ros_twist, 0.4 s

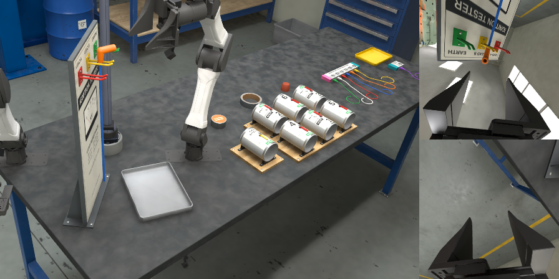R 398 -293 117, -1 0 -100, 2 100 0, 75. L 229 101 520, 52 -86 -4, 85 52 -10, 75. Camera 1363 51 1041, -79 18 -59, 16 98 9

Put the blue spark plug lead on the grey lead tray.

right_twist: {linear: {x: 0.000, y: 0.000, z: 0.000}, angular: {x: 0.00, y: 0.00, z: 0.00}}
right_gripper: {position: 0.075}
left_twist: {linear: {x: -0.024, y: -0.046, z: 0.005}, angular: {x: 0.00, y: -0.05, z: -0.13}}
left_gripper: {position: 0.075}
